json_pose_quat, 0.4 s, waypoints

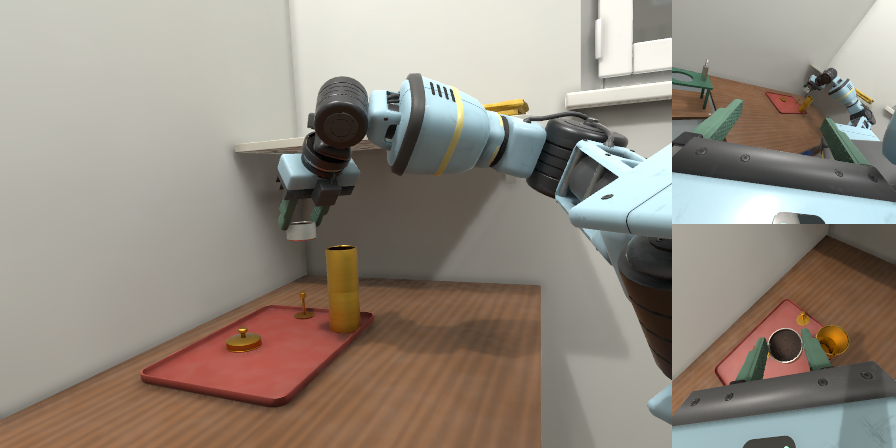R 267 -757 204, 19 -68 -71, -97 -26 0, 47. L 362 -28 289, 19 -98 -7, -93 -20 31, 110. Base. Camera 389 -50 270, -25 -96 -11, -97 25 -6
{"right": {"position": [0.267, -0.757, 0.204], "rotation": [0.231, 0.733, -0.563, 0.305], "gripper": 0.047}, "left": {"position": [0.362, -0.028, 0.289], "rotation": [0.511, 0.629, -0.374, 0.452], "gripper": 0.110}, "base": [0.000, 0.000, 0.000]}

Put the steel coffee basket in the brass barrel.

{"right": {"position": [0.238, -0.767, 0.203], "rotation": [0.226, 0.737, -0.558, 0.307], "gripper": 0.034}}
